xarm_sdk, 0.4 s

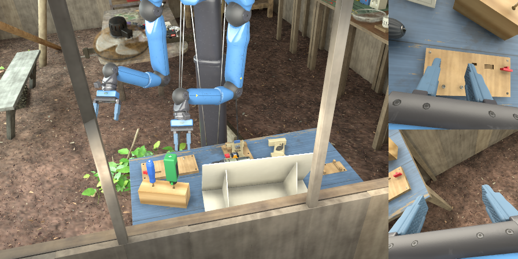R 482 -302 1004, 68 14 -72, 20 -98 0, 94. L 502 87 926, 55 19 -82, 46 -88 10, 43. Base. Camera 1604 648 1854, -75 -34 -56, -37 93 -7
right.set_servo_cartesian([482.3, -301.8, 1004.1, -179.9, -43.8, 11.7])
right.set_gripper_position(850)
left.set_servo_cartesian([501.5, 87.2, 925.5, 173.4, -34.8, 31.2])
left.set_gripper_position(387)
base.move(0.0, 0.0, 0.0)

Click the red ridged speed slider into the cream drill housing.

right.set_servo_cartesian([482.2, -301.9, 1004.1, -179.9, -43.8, 11.7])
left.set_servo_cartesian([566.8, 13.8, 914.5, 176.6, -26.5, 28.4])
base.move(0.0, -0.1, 0.0)
